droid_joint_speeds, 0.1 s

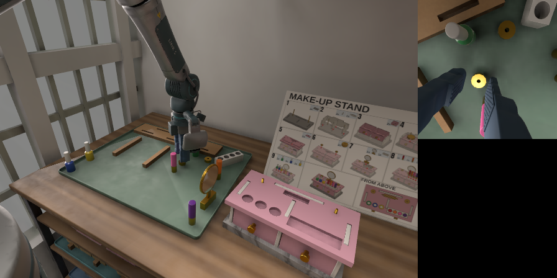R joints -2 56 91 0 33 -144, 631 19 43, 1 0 -100, -56 -83 0, 34. Torso joints 298. Base. Camera 111 -376 483, 75 44 -49, 52 -85 4

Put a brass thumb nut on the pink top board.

[-0.01, 0.10, 0.01, 0.00, -0.11, 0.01, 0.62, 0.000, 0.000, 0.000, 0.00]
